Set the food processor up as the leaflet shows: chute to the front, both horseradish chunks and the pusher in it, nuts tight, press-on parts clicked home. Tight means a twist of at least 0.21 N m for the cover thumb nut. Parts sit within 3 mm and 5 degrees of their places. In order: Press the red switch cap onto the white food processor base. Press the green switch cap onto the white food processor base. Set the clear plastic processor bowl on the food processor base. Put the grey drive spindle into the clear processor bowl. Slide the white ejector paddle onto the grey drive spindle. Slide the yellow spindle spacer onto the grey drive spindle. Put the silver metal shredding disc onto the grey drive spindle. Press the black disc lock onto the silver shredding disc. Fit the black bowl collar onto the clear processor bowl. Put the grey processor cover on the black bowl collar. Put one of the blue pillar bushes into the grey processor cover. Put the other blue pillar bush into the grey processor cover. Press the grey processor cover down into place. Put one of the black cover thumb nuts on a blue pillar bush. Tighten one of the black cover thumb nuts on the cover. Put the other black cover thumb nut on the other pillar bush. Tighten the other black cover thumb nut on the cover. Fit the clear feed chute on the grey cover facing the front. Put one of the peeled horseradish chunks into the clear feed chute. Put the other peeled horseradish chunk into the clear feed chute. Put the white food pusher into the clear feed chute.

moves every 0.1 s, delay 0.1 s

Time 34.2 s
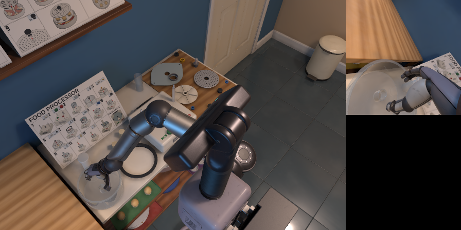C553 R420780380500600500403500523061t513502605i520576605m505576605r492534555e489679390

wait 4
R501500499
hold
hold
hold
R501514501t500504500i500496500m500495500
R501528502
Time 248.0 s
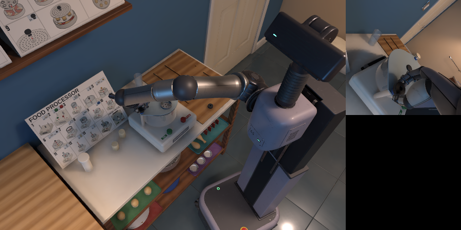C553 R463758457500600499567500574022t511521604i520556605m505555605r492536547e510677417

Rt505515496i499494498m500497499
hold
R500499500500499500500t503511497i499495499m500497499
R500499500500494500500t501504500i500498500m500499500
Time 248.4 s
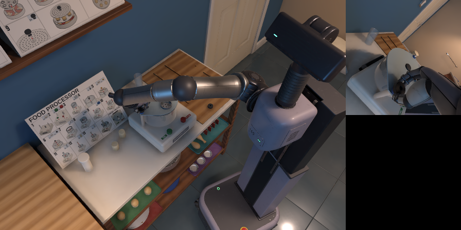C553 R463758457500600500568500573023t512521604i520557605m505556605r491537547e510678417

R500499501500486500500t500499500i500501500m500500499
R501499501500468501500t500498500i500501500m500502500
R500499500500450501500t500497500i500503500m500503500e519473481
R501498500500436500500t500496500i500504500m500504500
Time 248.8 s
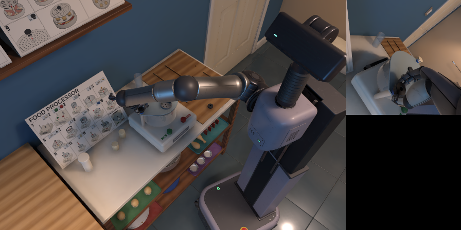C553 R462758458499600500538501593029t512517605i520559605m505559605r491537547e512674413

R502498499500430500500t500496500i500504500m500504500r500499503
R502498499501428500500t501498500r501498505
R501498499501427500500m500502501r501498506
R501498498501427501500t501501500r500499505
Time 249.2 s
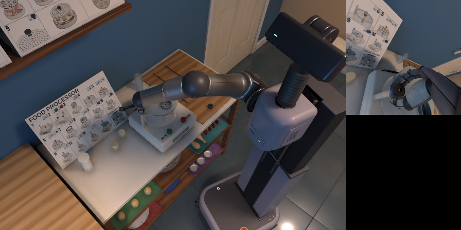C553 R463758458500600500471500596035t512514605i520562605m505562605r492535552e519663410

R501499498500427501500r500499503
R501499497499427500500e500477541
R501499497499427500500r500500501
R501499497499427500500
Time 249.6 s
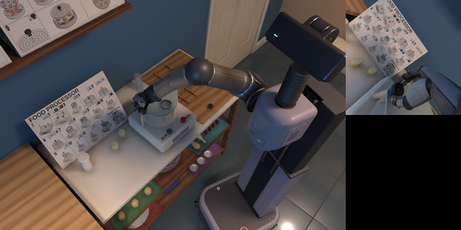C553 R462758458501600501411501546035t513515605i520562605m505563606r492534555e520656421

R501500497499427501500
R501500498499427501500e497498573
R501499499499427501500
R502499499499427500500
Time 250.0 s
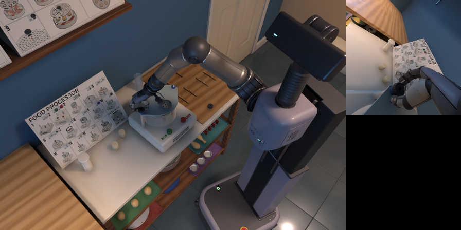C553 R462758457500600500405500468035t513515605i520562605m505563606r492534555e519654442

R502499501500428500500
R503500501500428499500
R502501502501428499500
R502500502501427499500t499501500
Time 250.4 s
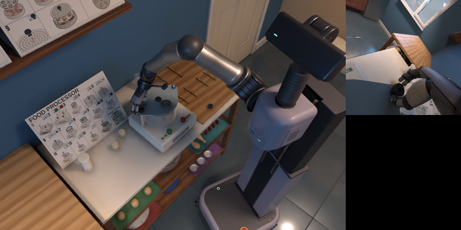C553 R462758457499600500457500410035t513515605i520562605m505563606r492534555e513663449

R502500502501427499500
R503499501500428499500
R503499501500428499500e484541497
R503499500500428500500
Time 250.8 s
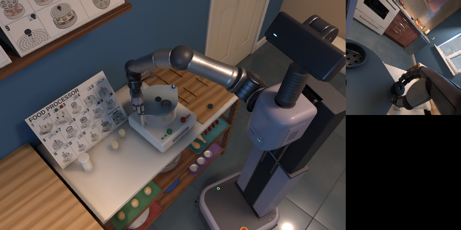C553 R463758457500600500544500410034t512516605i520562605m505563606r492534555e507675449

R502499500500432500500e488534482
R501499499500450500500
R501499499500471499500
hold
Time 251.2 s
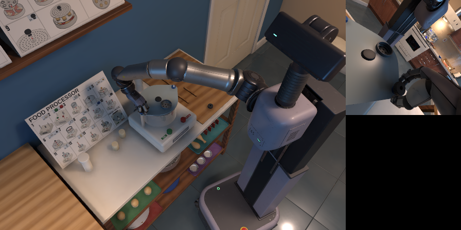C553 R463758457500600500583500444034t512516605i520562605m505563606r492534555e504684444

hold
hold
hold
R501499499500504500500t500504500i499496500m500495500
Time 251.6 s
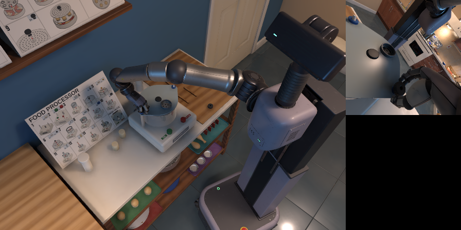C553 R463758457500600500584500446034t512516605i520562605m505563606r492534555e504685444

R501499499500509500500t500512500i499488500m500488500
R501499499500519500500t501506499i499497500m500497499
R501499500500529501500t501511497i499495499m500496498r500500498
R501499500500541501500t502518494i499492497m500494496
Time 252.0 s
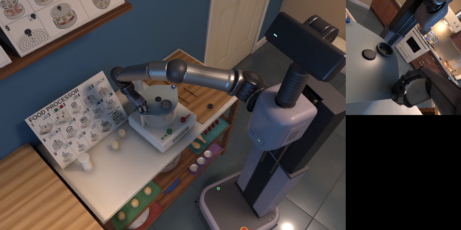C553 R463758457500600500574500433024t512521604i520558606m505558605r492534555e504683445

R501499500500551500500t503518494i499491497m500492497r500500497
R501499499500558500500t503511497i499494498m500496498
R501498499500561500500r500500498
R501498499500563500500t503512497i499493498r500500498e514465503
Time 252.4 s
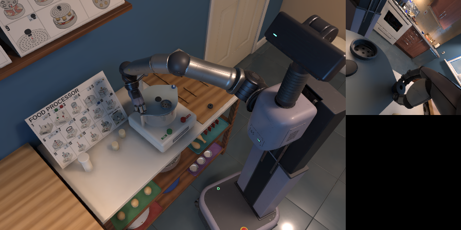C553 R463758457500600500525500403023t512522604i520558605m505557604r492534552e507675447

R501498500500563500500t503514496m500495498r500500498
R501498500500563500500t502517495i499492498m500494498r500500498
R501498500500562500500t502518495i499491498r500501498
R501498499500562500500t502519495i499490498m500493499r500501498
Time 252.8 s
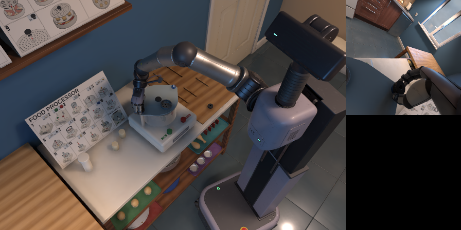C553 R463758457500600500450500413022t512522604i520557605m505556604r492535549e512664446

R501498499500561500500r500501498e517473488
R501498499500555500500
R501499500500548500500
R501499500500542500500t505520493m499494497r500501499
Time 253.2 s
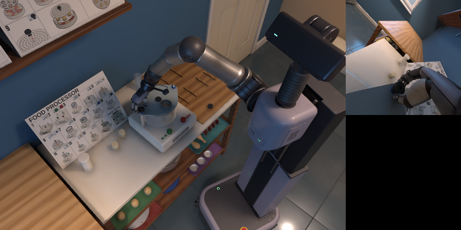C553 R463758457500600500410500457022t511521604i521557605m506556605r492535547e517656442

R501499500500539500500
R501499499500538500500
R500499499500537500500
R500499499500537500500t504517495i498492497m500495498
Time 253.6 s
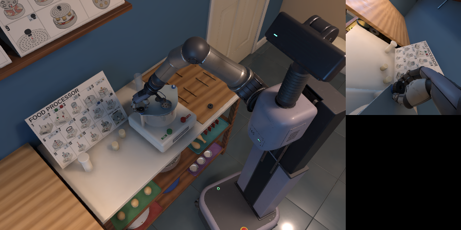C553 R463758458500600499400500497022t512522604i521557605m505556604r491536547e519654435

R500499499500537500500t504519494i498491497m500494498
R500499499500538500500
R500499499500538500500
R500498499500538500500
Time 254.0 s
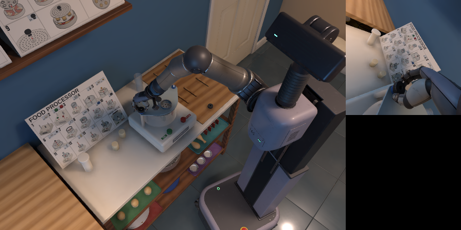C553 R463758457500600499407501537022t511522604i520557605m505556605r491536547e520655424

R500498499500538500500
R500499499500538500500
R500499499500536500500
R499499499501530500500t508519494
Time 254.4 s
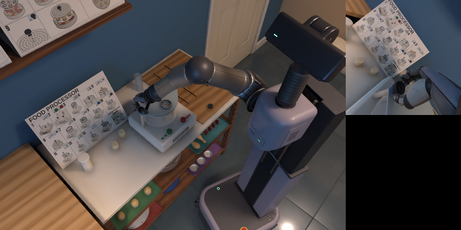C553 R463758458500600499426501568021t509522604i520557605m505555604r491536547e521658416

R499499499501523500500
R499499499501517501500t511519494
R499499499500514501500
R501499500500497500500
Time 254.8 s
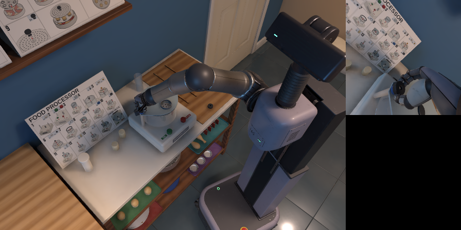C553 R463758457500600500444500583021t508522604i521557605m505555604r491536547e521660411

hold
Rt512519494i498490497
hold
hold
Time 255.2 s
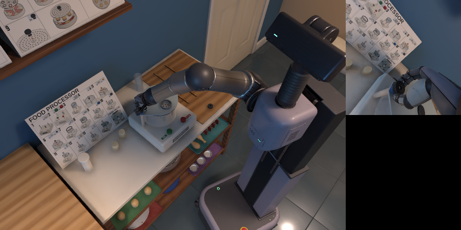C553 R463758458500600500438501579021t510522604i521557605m505555604r491536547e521660412

R499499499500505500500t511523492i497488497m500493498
R499499499500510500500t511531487i497484495m500489496
R498499499500514500500t512532486i497483494
R498499499500516500500t512534485i497481494m499487495
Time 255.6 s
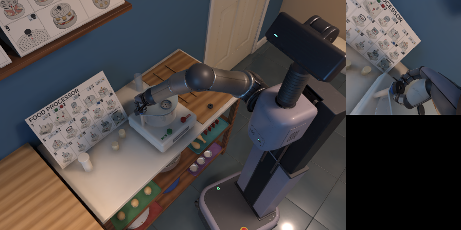C553 R463758458500600500444501583020t510523604i521556605m505554604r491536547e521660412

R498499499500516500500
R497499499500516500500
R498499499500512500500t515534484i496482493m500488495
R498499499
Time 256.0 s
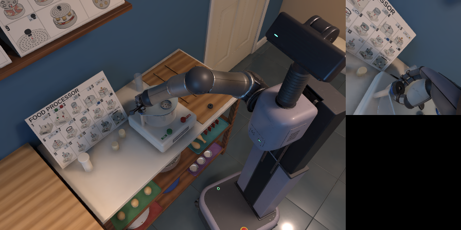C553 R463758458501600499459501591019t508523604i521555605m504554605r491536547e520662410

hold
hold
Rt517535483
hold
R500500499500500500500
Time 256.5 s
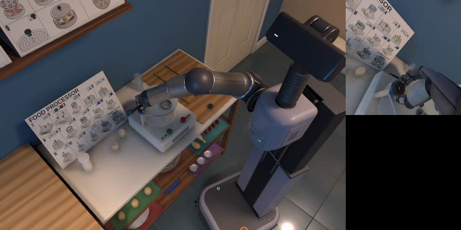C553 R463758458501600499460501592019t508522604i521555605m504554605r491536547e520662410

Rt518535483i496482493
hold
hold
R498499499500498500500t514531487i497483494m500490496
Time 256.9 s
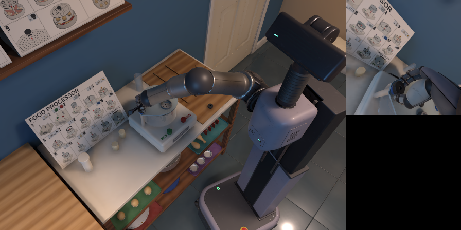C553 R463758458501600499459501591020t510522604i520556605m504554605r491536547e520662410

R497499499500496501500t507513497i499493498m500496499
R497499499500492501500t499500500i501500500m500501500
R497499498500489501500t500498500i500502500m500502500
R498499498500485500500t501498500i500503500m500503500
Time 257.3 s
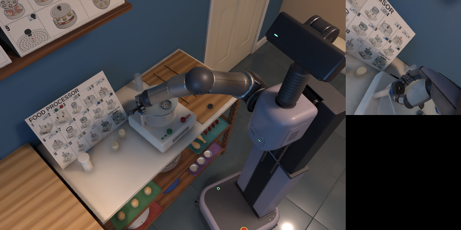C553 R463758458500600499453501588024t508519604i520557605m504555605r491536547e521662411

R499499499500479500500t501497500i500504500m500504500
R500499499500471500500t503494500i500506500m500507500r500499503
R501499500500463500500t504495500i500504500m501506500r500499504
R501499500500453500500t504498500r500499504
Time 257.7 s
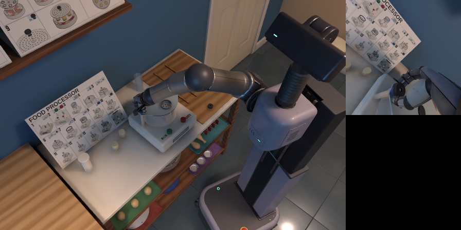C553 R462758457501600500430501572036t511514604i520563605m504562605r492535549e521659415

R501499500500445500500t502501500m501501500r500499505
R501499499500439500500r500499504e498484561
R502500499500437500500r500499504
R502500498499436501500t500501500e503493579
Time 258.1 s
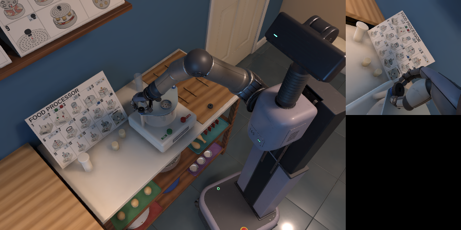C553 R462758458501600501403501526036t512515604i520563605m505563605r492534554e520653432

R501499498499436501500e502501572
R501499498499435501500
R502499499500439500500
R504500500500455499500
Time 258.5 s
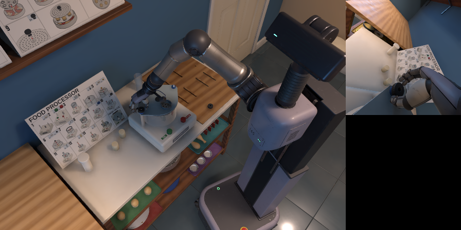C553 R462758457499600500414499450036t513514605i520563605m505563605r492534556e519655450

hold
R503500501500489499500
hold
hold
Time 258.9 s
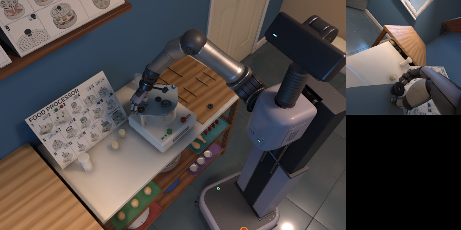C553 R462758457500600500427500432035t513515605i520563605m505563605r492534556e518657452

hold
R500499499500504500500t500504500i500496500m500496500
R500499499500508500500t500512500i500488500m500488500
R500499499500508500500t500512500i500488500m500488500
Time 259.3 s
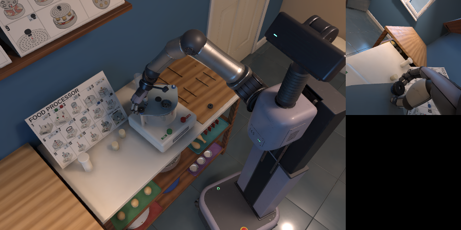C553 R462758458500600500425500434027t513519605i520559606m505559605r492534556e518657452

R501499499500506500500t501507498i499497499m500497499r500500499
R501499499500505500500t502519493i498493497m499495496r500500498
R501500499500505500500t504531487i498487495m499489494r500500497
R501499499500509500500t504524492i498489497m499491496
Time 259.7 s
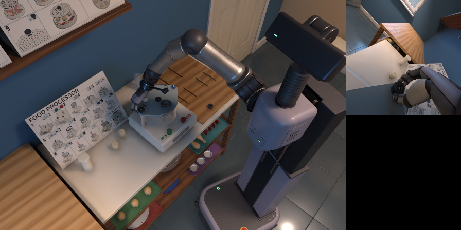C553 R463758458501600500421501438022t511522604i520557605m505556605r492534554e518656451

R500498498500514500500t504522492r500500498
R500498498501518500500t505525491i498487496m500491496r500500498
R500498498501520500500t505522492i498489496m500493497r500500498
R500499499500521500500t507525490i498487495m500491496r500500498e506493500
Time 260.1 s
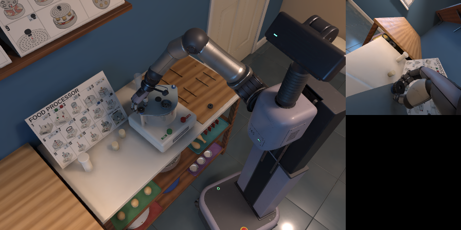C553 R463758458501600500413501450021t509523604i521557605m504555604r492534551e520654450

R500499499500521500500t509528488i497486495m500490495r500500498
R500498499500516500500t510529487m500489495r500501498
Rt512529488r500501498
hold
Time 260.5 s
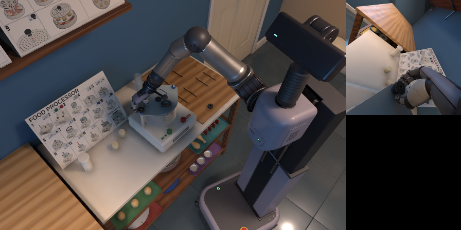C553 R463758457501600500405501468019t506524603i521556605m505555604r492534549e521653450

Ri497486495r500501499
Rt514529487r500501499
hold
Rt512523492i498489497m500492497
Rt504508498i499496499m500497499
Rt500499500i500501500m500501500
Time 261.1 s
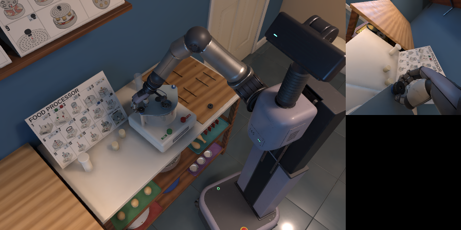C553 R463758457501600500405501470021t506522603i521556605m505555604r492536547e521653450

R500497499t500498500i500502500m500502500
Rt500497500i500503500m500503500
R501498499t501497500i500504500m500504500
Rt504488500i499511500m500511500r500499504
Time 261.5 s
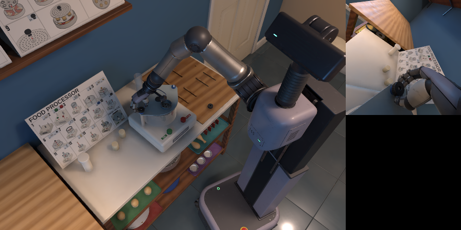C553 R462758457501600500404501471027t505519603i521560605m505558604r492536547e521652450

Rt506490501i499508501m500509501r500498505
R501500499500502500500t505493501i499506500m500507501r500498506
R501499500500514500500r500499504
R501498499500529500500t502500500i500501500r500500503
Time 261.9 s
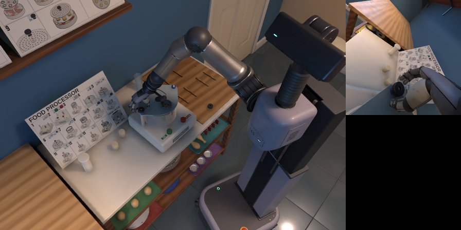C553 R462758457501600500403501474046t511509604i520568605m505568605r492533554e521652449

R501498499500540500500
R502498499501543500500
R502499499501533500500
R501499499
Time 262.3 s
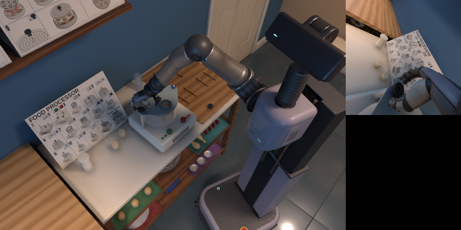C553 R462757457501600500401501516046t512510604i520569605m505568605r492534555e521652434

hold
hold
hold
hold
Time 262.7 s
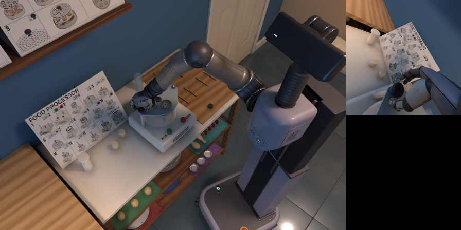C553 R462758457501600500403501523046t512510604i520569605m505568605r492534555e521653431

hold
hold
R502484500500498500500t500498500i500502500m500503500
R506471502500495500500
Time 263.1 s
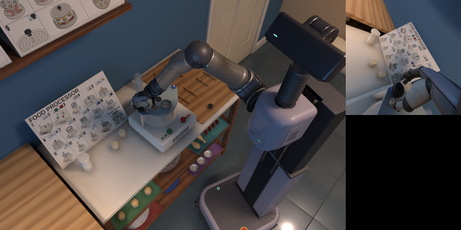C553 R462756457501600500402501522048t512509604i520570605m505570605r492534555e521652432

R519464509500488501500
R534468517500482500500
R547480522500477500500e540474555
R553491524500474500500e532483543
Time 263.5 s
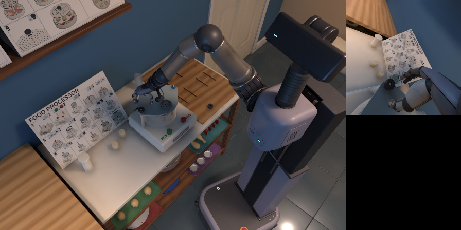C553 R470747462500600500400500507050t512508604i520571605m505571605r492534555e532642446

R556500524499473500500e518492522
R557506524499473500500e502500506
R558509524499474499500e488507497
R558511525500474499500e478514497
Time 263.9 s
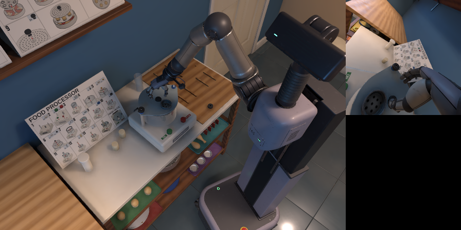C553 R487748471500600500403500477050t512508604i520571605m505571605r492534555e535641450

R557512526500474499500e480516509
R556514526500474499500
R556516526500474500500
R556518526500474500500
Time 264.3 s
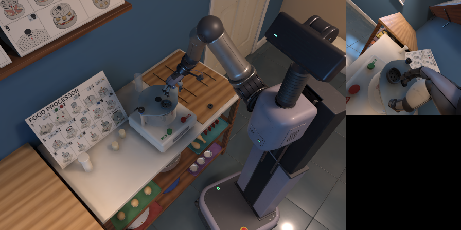C553 R505752479500600500413500451050t512508604i520571605m505571605r492534555e530645455

R555521525500474500500
R554523525500473499500
R553525524500473499500e498528543
R552527524500473499500
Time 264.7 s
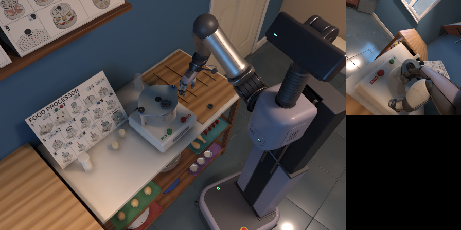C553 R524760489500600500434500425050t512508604i520571605m505571605r492534555e528653469

R550530523500474500500
R549534522501474500500
R546538521501474500500
R543541519501474499500
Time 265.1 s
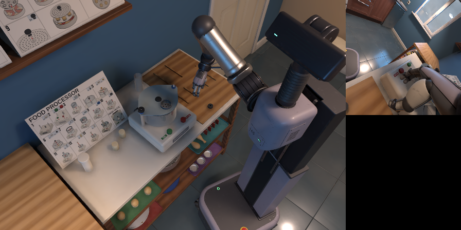C553 R537770496499600500455500411050t512508604i520571605m505571605r492534555e528664482

R539545518500474499500
R534549515500474499500e511544532
R527552512500474500500
R520553508501475500500
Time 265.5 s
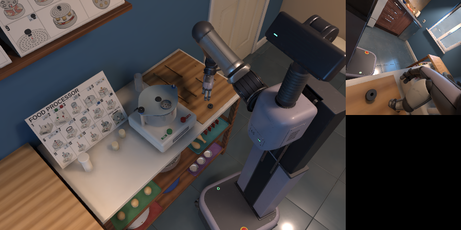C553 R548785501500600499482499402050t512508604i520571605m505571605r492534555e531678492

R513546505501479500500
R507536502501484500500
R503522501501490500500
hold
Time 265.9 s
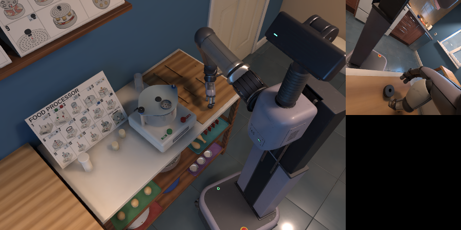C553 R552798503500600500502500400050t512508604i520571605m505571605r492534555e534688497

R500504499
hold
hold
hold
hold
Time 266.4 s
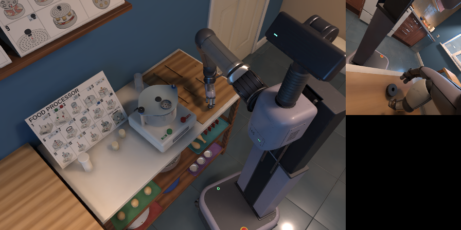C553 R551799503500600500503500400050t512508604i520571605m505571605r492534555e534689497

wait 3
R499500499
hold
hold
R500499499
hold
hold
R501507498t500506500i500495500m500495500
R502515497
R502520497i500495500m500495500
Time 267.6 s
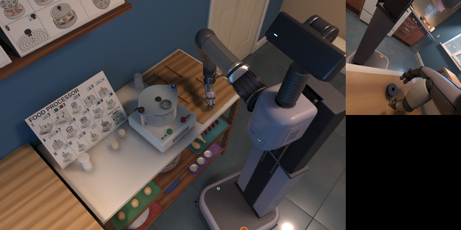C553 R552801503500600500503500400043t512512604i520567605m505567605r492534555e535690498

R501518498t500504500i500495500m500495500
R500512498t500504500i500495500m500495500
Rt500504500i500495500m500495500
R500502499t500504500i500495500m500495500
